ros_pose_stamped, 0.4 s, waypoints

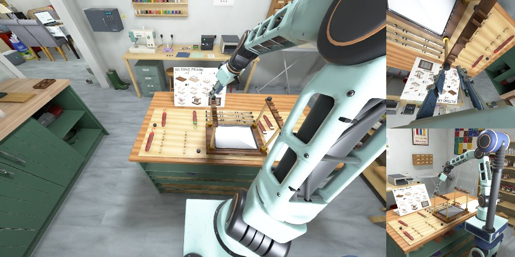R 580 42 324, 38 26 -89, -66 75 -6, 37. Base. Camera -3 137 717, 65 2 -76, 3 -100 0
pose: {position: {x: 0.5802, y: 0.0418, z: 0.3244}, orientation: {x: -0.347, y: 0.908, z: 0.056, w: 0.230}}
gripper: {position: 0.0367}
base: {forward: 0.0000, left: 0.0000, turn_left: 0.000}

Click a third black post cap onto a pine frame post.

pose: {position: {x: 0.5804, y: 0.1100, z: 0.3020}, orientation: {x: -0.560, y: 0.785, z: 0.027, w: 0.263}}
base: {forward: 0.0000, left: -0.0002, turn_left: 0.000}
